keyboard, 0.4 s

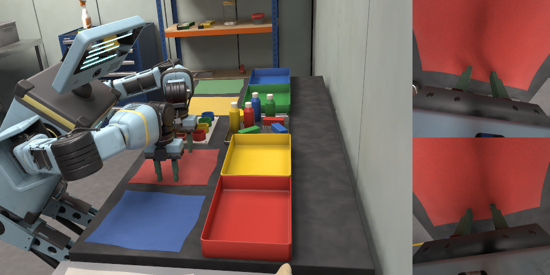R -169 604 1121, 0 100 0, 98 0 -18, 40. L -132 604 1322, 1 100 1, -98 0 19, 41. Base. Camera 618, -3 39 92, 100 8 0

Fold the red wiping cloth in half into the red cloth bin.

R> r1 x6 L> w1 x5
